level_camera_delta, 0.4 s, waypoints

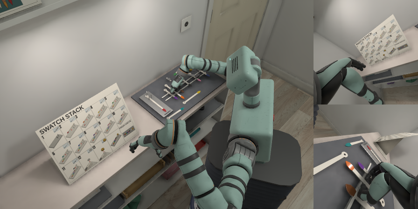R 114 1167 1139, -4 100 5, -73 0 -68, 5, tips 15 26 91, 15 52 91, 5 36 62. L -32 855 535, 0 100 0, 96 0 -29, 81, tips 13 10 103, 18 -89 104, 3 -90 105. Base. Camera 1184, 0 75 67, 100 0 0

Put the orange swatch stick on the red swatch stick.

R500501500500500500495t500504500i501495501m500500500 L500500500500500500500 B500500500
